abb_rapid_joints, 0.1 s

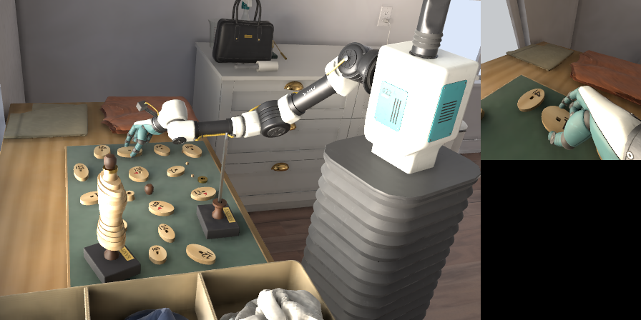R joints 22 38 63 -2 -57 102, 512 -647 31, 49 -4 -87, -9 -100 -1, 34, tips 15 12 124, 16 78 125, 7 45 63, -10 42 57, -21 41 52. Torso joints 310. Base. Camera 1068 743 822, -52 -71 -47, -84 54 11
MoveAbsJ [22.0,37.6,63.3,-2.2,-57.3,101.5], vmax, fine, tool0;
g_MoveTo 34.1;
Set_thumb [15.1,12.3,124.5];
Set_index [16.0,77.7,125.4];
Set_middle [6.5,45.0,62.8];
Set_ring [-9.6,41.6,56.5];
Set_little [-21.5,40.7,51.7];
Set_torso [310.3];
Set_base [0.0,0.0,0.0];

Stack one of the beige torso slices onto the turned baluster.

MoveAbsJ [18.5,40.7,72.3,2.6,-61.2,99.2], vmax, fine, tool0;
g_MoveTo 18.9;
Set_thumb [17.3,40.3,119.4];
Set_index [18.3,51.2,119.3];
Set_middle [6.5,45.1,62.6];
Set_ring [-10.6,42.5,55.7];
Set_little [-21.5,41.6,50.9];
Set_base [0.1,0.1,0.0];
